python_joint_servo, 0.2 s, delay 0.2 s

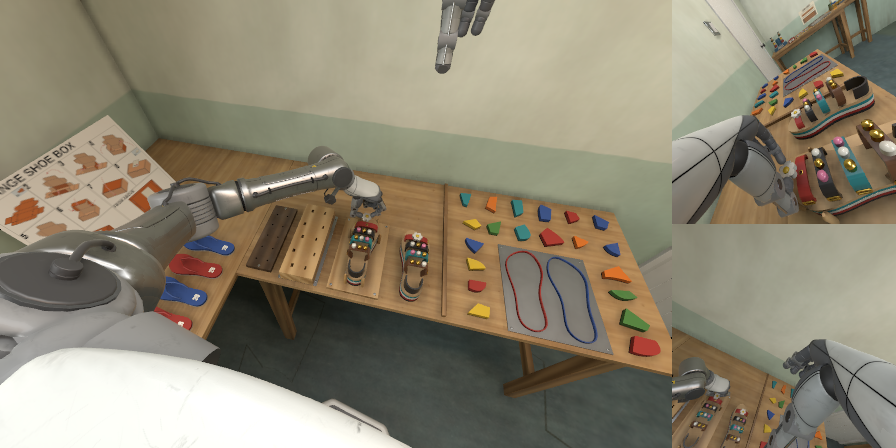R joints 111 35 -60 90 -102 102 -104, 546 70 623, 0 0 -100, 100 0 0, 104, tips 9 -10 133, 25 112 135, 7 113 135, -11 113 131. L joints 39 40 -48 85 74 -49 -29, 676 177 85, 3 -5 -100, -45 89 -6, 11, tips 16 -31 122, 18 -69 124, 7 -48 68, -11 -46 60. Torso joints 882. Base. Head 24 52. Camera 126 33 762, 56 25 -79, 41 -91 0
right.servo_j([1.939, 0.605, -1.039, 1.569, -1.782, 1.775, -1.808])
right.gripper.move(0.104)
right.move_thumb(0.009, -0.010, 0.133)
right.move_index(0.025, 0.112, 0.135)
right.move_middle(0.007, 0.113, 0.135)
right.move_ring(-0.011, 0.113, 0.131)
left.servo_j([0.679, 0.704, -0.838, 1.487, 1.288, -0.857, -0.510])
left.gripper.move(0.011)
left.move_thumb(0.016, -0.031, 0.122)
left.move_index(0.018, -0.069, 0.124)
left.move_middle(0.007, -0.048, 0.068)
left.move_ring(-0.011, -0.046, 0.060)
torso.move(0.882)
base.move(0.000, 0.000, 0.000)
head.move(0.422, 0.902)

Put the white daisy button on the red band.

left.servo_j([0.662, 0.701, -0.845, 1.515, 1.255, -0.848, -0.480])
left.gripper.move(0.000)
left.move_thumb(0.016, -0.038, 0.120)
left.move_index(0.019, -0.061, 0.121)
left.move_middle(0.007, -0.048, 0.067)
